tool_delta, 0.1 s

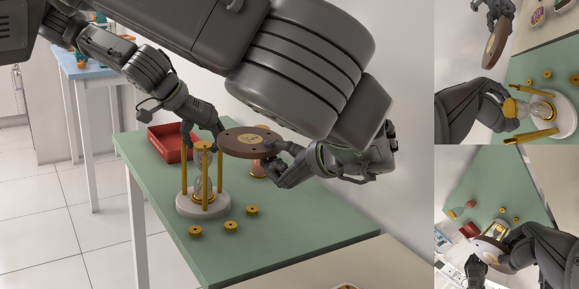R 94 333 688, -67 -11 74, -8 99 8, 8, tips 12 28 104, 20 49 105, 4 49 105, -8 36 47, -18 35 43. L -25 384 817, 4 94 35, -99 0 12, 36, tips 13 -14 105, 20 -63 105, 5 -63 105, -8 -34 52, -17 -34 47. Base. Camera 533, 0 42 91, 100 -1 0

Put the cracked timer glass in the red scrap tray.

R500500500500500500492t501512496i499495498m500495498r500500500l500500500 L492500479500500500485t500491499i499505499m500504499r500500499l500501499 B500500500
